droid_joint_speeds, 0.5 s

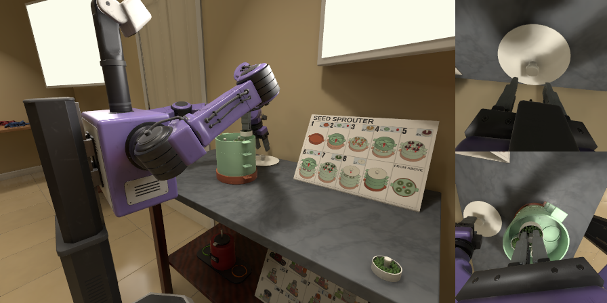R joints 120 15 79 74 -23 -116 -22, 523 -25 232, 0 0 -100, -88 -47 0, 11. L joints 98 3 73 38 -62 -81 -118, 732 77 82, 37 1 -93, -4 100 0, 53. Torso joints 645. Base. Camera -106 -715 396, 58 76 -28, 79 -61 -4

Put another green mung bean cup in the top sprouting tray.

[-0.14, 0.02, -0.02, 0.10, -0.17, 0.12, -0.01, 1.00, 0.00, 0.00, 0.00, 0.01, 0.00, 0.00, 0.00, 0.43, -0.001, 0.000, 0.000, 0.000]
